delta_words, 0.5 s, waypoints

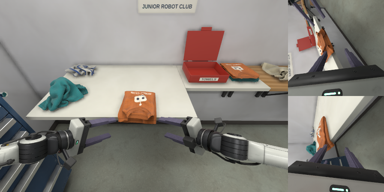R 94 466 334, -61 50 61, 36 86 -35, 75. L -151 465 332, 60 50 62, -35 87 -35, 75. Base. Head 0 40. Camera 1250, 0 64 76, 100 0 0

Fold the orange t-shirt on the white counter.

R left 17 up 14 away 40 tipaway 0 L right 14 up 15 away 41 tipaway 0 B500500500 E500500
